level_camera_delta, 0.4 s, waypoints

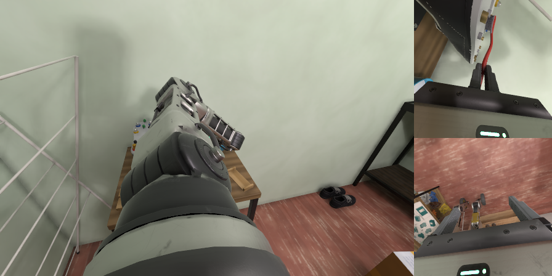R 382 285 -294, 0 100 0, 18 0 -98, 110. L -56 361 663, -77 8 64, -15 -99 -6, 9. Base. Head 80 32. Camera 547, 0 53 85, 100 0 0

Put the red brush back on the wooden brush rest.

R500500500 L608483535481514507491 B500500500
